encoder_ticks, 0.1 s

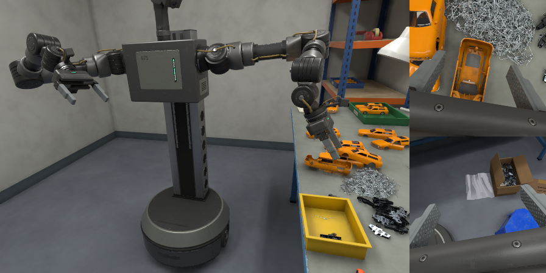R joints 84 42 -58 125 -63 2 -89, 492 -72 279, 24 76 -60, 97 -18 16, 110. L joints 39 98 -54 113 -76 -33 4, 313 713 82, 13 53 -84, 97 -25 0, 84. Torso joints 630. Camera 1103 530 424, -88 -30 -36, -30 95 -5
2998,2524,1383,3465,1330,2066,1036,110,2486,3167,1437,3337,1187,1676,2088,84,630

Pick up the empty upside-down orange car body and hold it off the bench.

2998,2523,1382,3464,1330,2066,1036,110,2486,3166,1437,3336,1188,1675,2086,84,630
